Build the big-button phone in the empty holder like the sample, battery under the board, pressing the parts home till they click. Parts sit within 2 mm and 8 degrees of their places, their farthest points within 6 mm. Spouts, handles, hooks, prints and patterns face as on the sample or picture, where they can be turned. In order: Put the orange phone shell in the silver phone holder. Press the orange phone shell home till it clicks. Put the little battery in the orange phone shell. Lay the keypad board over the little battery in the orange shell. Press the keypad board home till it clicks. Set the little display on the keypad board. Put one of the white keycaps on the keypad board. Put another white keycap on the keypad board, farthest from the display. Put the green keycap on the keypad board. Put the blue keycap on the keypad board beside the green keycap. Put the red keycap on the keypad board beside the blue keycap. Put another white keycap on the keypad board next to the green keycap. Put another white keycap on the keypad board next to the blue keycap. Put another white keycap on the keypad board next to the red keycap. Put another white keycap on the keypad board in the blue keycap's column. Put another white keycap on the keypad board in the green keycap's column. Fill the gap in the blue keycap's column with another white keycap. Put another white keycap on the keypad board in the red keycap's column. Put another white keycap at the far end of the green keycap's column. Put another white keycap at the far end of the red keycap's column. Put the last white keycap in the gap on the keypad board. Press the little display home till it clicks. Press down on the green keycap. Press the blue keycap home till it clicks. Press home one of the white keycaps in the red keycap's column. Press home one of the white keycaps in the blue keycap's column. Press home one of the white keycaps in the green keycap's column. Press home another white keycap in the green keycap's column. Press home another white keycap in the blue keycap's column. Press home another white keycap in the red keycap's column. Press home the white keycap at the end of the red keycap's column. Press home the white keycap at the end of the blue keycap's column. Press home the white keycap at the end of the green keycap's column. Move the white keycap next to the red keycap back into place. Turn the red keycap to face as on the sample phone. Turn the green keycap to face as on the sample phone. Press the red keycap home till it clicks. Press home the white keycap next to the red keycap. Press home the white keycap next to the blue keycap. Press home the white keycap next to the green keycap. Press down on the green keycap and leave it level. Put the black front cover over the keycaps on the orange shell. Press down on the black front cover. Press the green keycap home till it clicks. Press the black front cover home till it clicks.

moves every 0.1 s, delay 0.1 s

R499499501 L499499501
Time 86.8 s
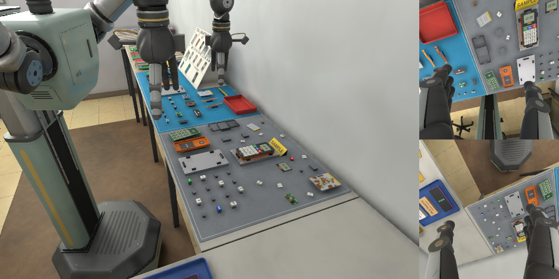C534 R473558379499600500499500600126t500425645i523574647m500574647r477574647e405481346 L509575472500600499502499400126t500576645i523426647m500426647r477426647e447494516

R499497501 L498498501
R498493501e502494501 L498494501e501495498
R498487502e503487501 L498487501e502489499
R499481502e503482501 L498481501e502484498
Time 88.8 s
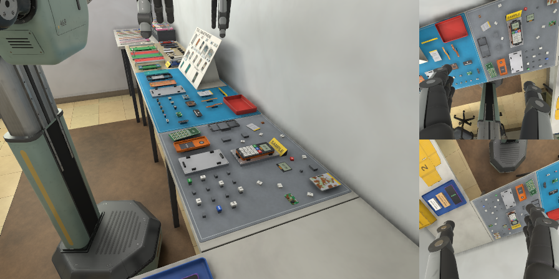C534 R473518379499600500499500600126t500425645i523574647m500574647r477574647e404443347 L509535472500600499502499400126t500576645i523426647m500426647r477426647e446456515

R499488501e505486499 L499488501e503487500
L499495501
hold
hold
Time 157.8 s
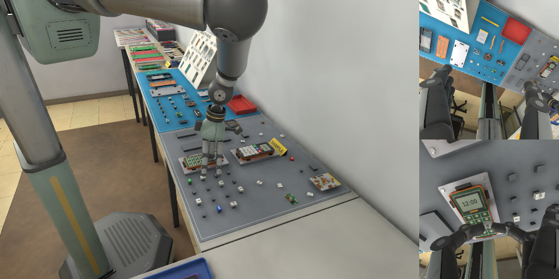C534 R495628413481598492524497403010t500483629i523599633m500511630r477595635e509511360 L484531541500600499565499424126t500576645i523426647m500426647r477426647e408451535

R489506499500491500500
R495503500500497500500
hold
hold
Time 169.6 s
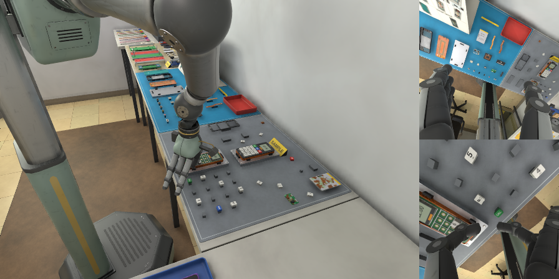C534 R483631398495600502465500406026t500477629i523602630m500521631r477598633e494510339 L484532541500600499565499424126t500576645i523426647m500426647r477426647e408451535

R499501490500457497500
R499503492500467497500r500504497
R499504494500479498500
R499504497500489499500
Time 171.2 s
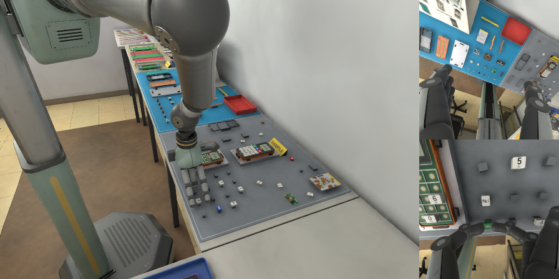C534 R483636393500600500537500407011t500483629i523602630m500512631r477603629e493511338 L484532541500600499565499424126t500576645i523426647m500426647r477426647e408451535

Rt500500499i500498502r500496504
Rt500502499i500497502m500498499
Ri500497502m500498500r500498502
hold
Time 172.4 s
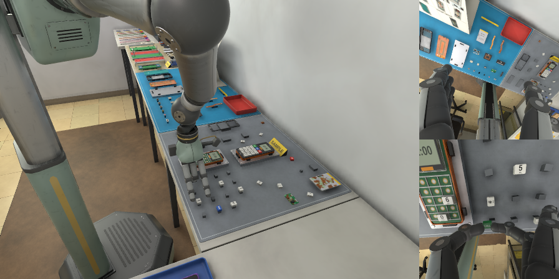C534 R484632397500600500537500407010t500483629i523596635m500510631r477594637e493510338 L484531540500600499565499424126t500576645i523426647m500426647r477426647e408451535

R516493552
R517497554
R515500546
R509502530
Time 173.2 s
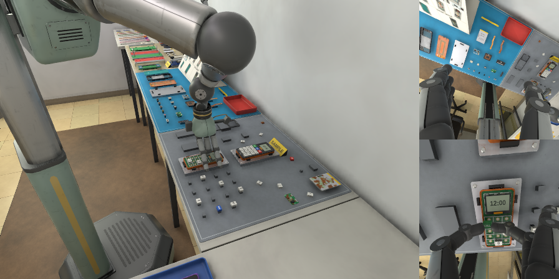C534 R494630424500600500537500407010t500483629i523596635m500510631r477594637e506524359 L484531540500600499565499424126t500576645i523426647m500426647r477426647e408450535

hold
R500503500
R500505499
R499505499
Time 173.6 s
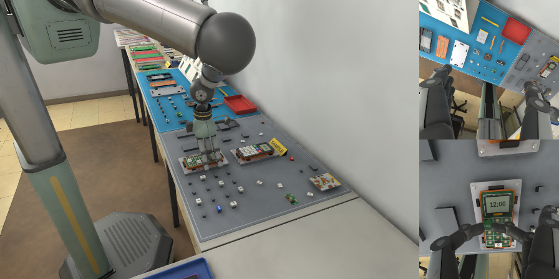C534 R494632424500600500537500407010t500483629i523596635m500510631r477594637e506525359 L484532541500600499565499424126t500576645i523426647m500426647r477426647e408451535

R498503499
R498501500
R499500500
hold
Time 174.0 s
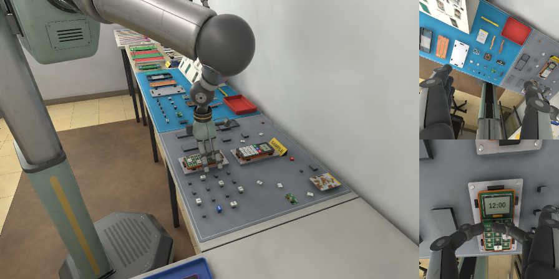C534 R494633423500600500537500407010t500483629i523596635m500510631r477594637e506525359 L484531541500600499565499424126t500576645i523426647m500426647r477426647e408451535

hold
R499499500500500501500i500502498r500504497
Rt500501500i500501499m500499500r500501499
R499499500500500501500t500499500i500501500m500501500r500499500
Rr500499501
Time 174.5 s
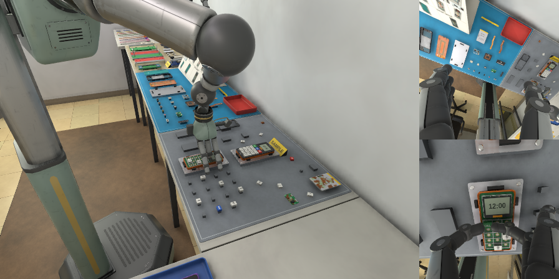C534 R494633423499600500537500407010t500483629i523594636m500511631r477595636e506525359 L484532541500600499565499424126t500576645i523426647m500426647r477426647e408451535

R499496500500501500500t500498500m500502500r500497502
R498493499500502500500t500496500i500504497m500506500r500504497
R499493495500508499500t500493500i500506496m500509500r500506495
R501495490500516499500t500495500i500505496
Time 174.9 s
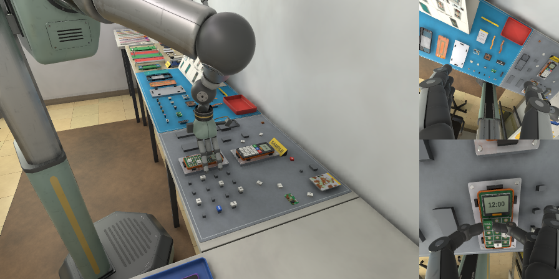C534 R494631423499600500534501406016t500481629i523598634m500514631r477593637e506525358 L484532541500600499565499424126t500576645i523426647m500426647r477426647e408451535

R503498482500528500500t500498500i500503497r500507494
R504499475500540500500
R505499470500547500500i500502498r500504496
R505499468501551500500i500504496
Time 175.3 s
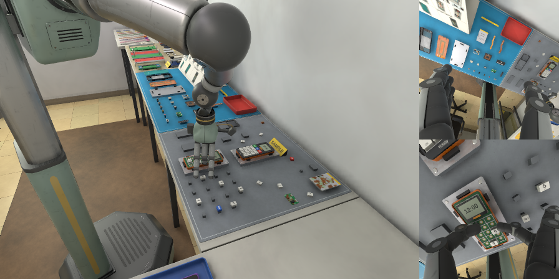C534 R496631414499600500486500401025t500477629i523599632m500520631r477598633e503521352 L484532541500600499565499424126t500576645i523426647m500426647r477426647e408451535

R506499467501552500500i500503497
R506499467500552500500
R506499467500553500500
R506499467500553500500i500503498
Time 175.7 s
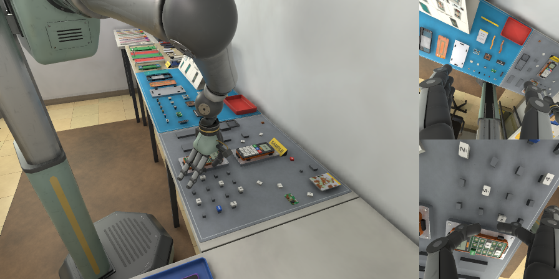C534 R499631400499600501419500441025t500477629i523598633m500520631r477598633e496513342 L484531541500600499565499424126t500576645i523426647m500426647r477426647e408451535

R505498468500552500500
R506498467500553500500i500504496
R506499467500553500500e487486487
R505499468500552500500e486487488
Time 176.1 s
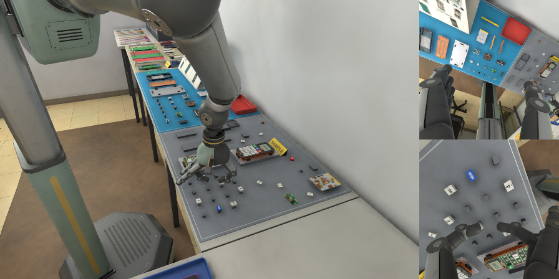C534 R502631385500600500402500518025t500477629i523601630m500520631r477598633e490504335 L484532541500600499565499424126t500576645i523426647m500426647r477426647e408451535

R505499468500552499500
R505499469500550500500
R504501473501542500500
R504502479500534500500
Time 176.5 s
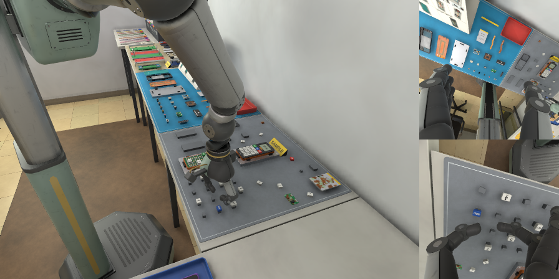C534 R505631372500600500442500581025t500477629i523603629m500520631r477598633e485499331 L484532541500600499565499424126t500576645i523426647m500426647r477426647e408451535

R501504487500521500500
R500504494500510500500
R499502498500504500500
R499500500
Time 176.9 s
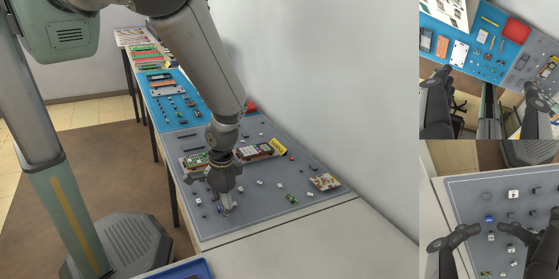C534 R506633366500600500467500594025t500477629i523603629m500520631r477598633e484497330 L484532541500600499565499424126t500576645i523426647m500426647r477426647e408451535

hold
hold
R497504501500499499500t500504500m500496500
R496509501500498499500t500505500m500495500
R497508501t500505500m500495500
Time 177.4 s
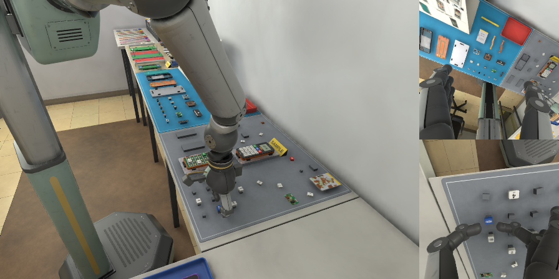C534 R506634367500600500466500594022t500479629i523603629m500519631r477598633e484498330 L484532541500600499565499424126t500576645i523426647m500426647r477426647e408451535

R499505501t500504500m500495500
Rt500503500m500495500
Rt500503500m500495500
Rt500504499m500498500
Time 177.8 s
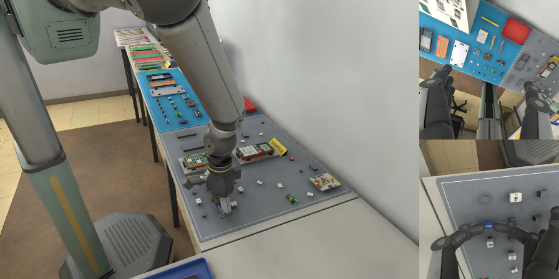C534 R506637367500600500465500594012t500483630i523603629m500513631r477598633e485500331 L484532541500600499565499424126t500576645i523426647m500426647r477426647e408451535

Rt500500498i500498502m500498498r500504497
Ri500497503r500502498
Rt500499499i500496504r500501499
Rt500501500i500495504m500498500r500499501
Ri500497502r500496503
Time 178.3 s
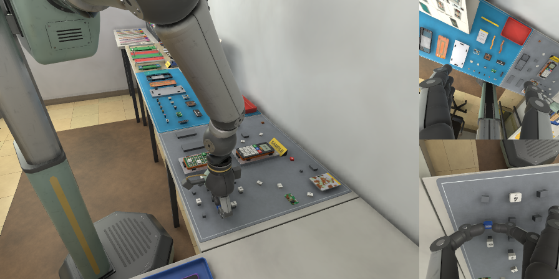C534 R506637367500600500465500594011t500483628i523600631m500512630r477599632e485500331 L484532541500600499565499424126t500576645i523426647m500426647r477426647e408451535

Rr500497502
Ri500498501r500499501
Rr500499501
R498497500
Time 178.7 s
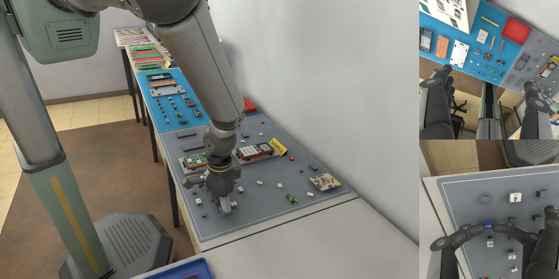C534 R506636367500600500465500594010t500484629i523596634m500512630r477597634e485500331 L484532541500600499565499424126t500576645i523426647m500426647r477426647e408451535

R498493501r500500499
R498486506m500498499r500500499
R496481514r500499500
R492483529
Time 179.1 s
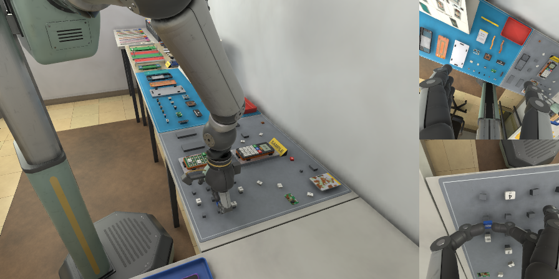C534 R505631370500600500465500594010t500484629i523595635m500511630r477596634e484497330 L484532540500600499565499424126t500576645i523426647m500426647r477426647e408451535

R490488546t500502499
R488494557500499501500
R488498562
R488500563
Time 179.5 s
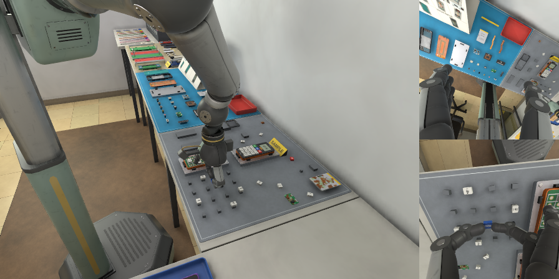C534 R501628389500600500464500593010t500484629i523595635m500511630r477595635e489503334 L484531541500600499565499424126t500576645i523426647m500426647r477426647e408451535

R487500563
R487501554500499500500e527531539
R489503545e523524537
R493504529
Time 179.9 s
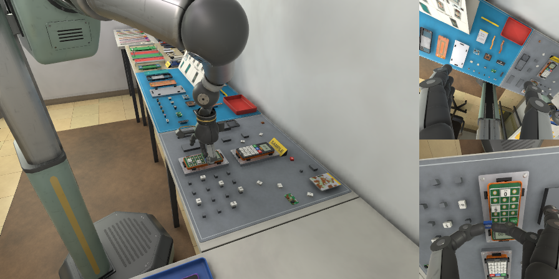C534 R496629417500600500463500593010t500484629i523595635m500511630r477595635e503520352 L484532541500600499565499424126t500576645i523426647m500426647r477426647e408450535

R495504514
R498503504
hold
hold
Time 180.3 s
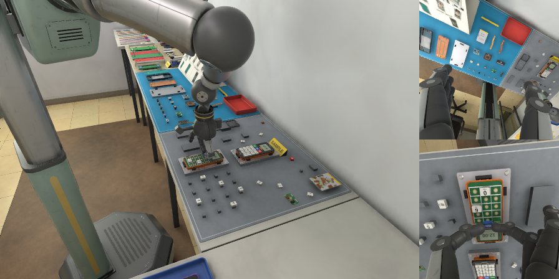C534 R495631420500600500463500593010t500484629i523595635m500511630r477595635e505522356 L484532541500600499565499424126t500576645i523426647m500426647r477426647e408450535

hold
R498501501
R499504501
R499505500
